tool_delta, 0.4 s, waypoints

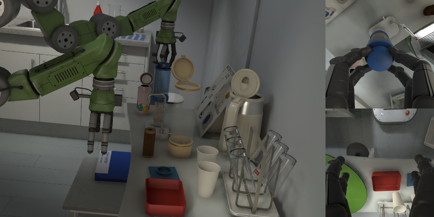R -132 466 1059, 0 100 0, -3 0 100, 126, tips 18 -74 147, 18 74 147, -18 74 147, -18 -74 147. L 41 373 1699, 0 100 0, -54 -1 -84, 28, tips 19 22 145, 18 -22 145, -18 -20 145, -18 21 145. Base. Camera 681, 3 32 95, 99 -10 0

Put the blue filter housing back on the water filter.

R500500500 L500500571500500500485t499473487i502539479m502537480r502463480
